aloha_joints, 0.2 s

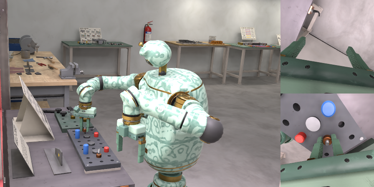R joints 84 57 -78 124 -136 115 -31, 414 -235 62, 0 0 -100, 86 -51 0, 23. L joints 113 81 -84 118 150 -134 107, 390 400 196, -1 0 -100, -34 94 0, 110. Torso joints 276. Base. Camera 819 1518 728, -37 -90 -25, -93 36 6
[1.968, 1.421, -1.471, 2.055, 2.621, -2.336, 1.876, 1.00, 1.460, 0.992, -1.353, 2.171, -2.379, 2.007, -0.548, 0.21, 0.276, 0.000, 0.000, 0.000]

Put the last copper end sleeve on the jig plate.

[1.968, 1.421, -1.471, 2.055, 2.621, -2.336, 1.876, 1.00, 1.425, 0.990, -1.364, 2.164, -2.400, 1.969, -0.534, 0.00, 0.276, 0.000, 0.000, 0.000]
